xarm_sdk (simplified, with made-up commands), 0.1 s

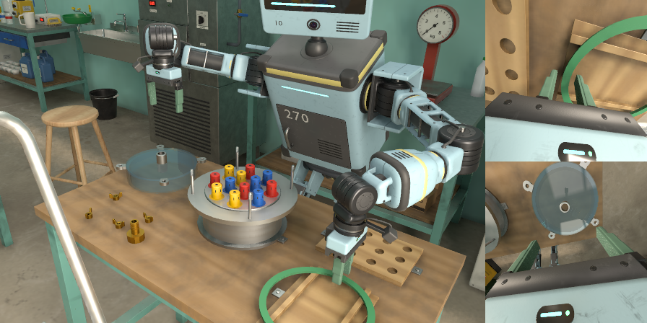R 443 -338 1096, 0 0 -100, 0 -100 0, 110. L 577 365 880, 1 0 -100, 100 1 1, 34. Base. Camera 1315 649 1522, -71 -55 -43, -62 79 1
right.set_servo_cartesian([443.5, -337.7, 1095.7, -179.9, -0.1, 0.0])
right.set_gripper_position(850)
left.set_servo_cartesian([577.1, 365.3, 880.1, 179.4, 0.3, 90.5])
left.set_gripper_position(265)
base.move(0.0, 0.0, 0.0)

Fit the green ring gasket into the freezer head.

right.set_servo_cartesian([443.5, -337.5, 1095.8, -179.9, -0.1, 0.0])
left.set_servo_cartesian([577.1, 365.3, 879.1, 179.4, 0.3, 90.5])
left.set_gripper_position(3)
base.move(0.0, -0.2, 0.0)
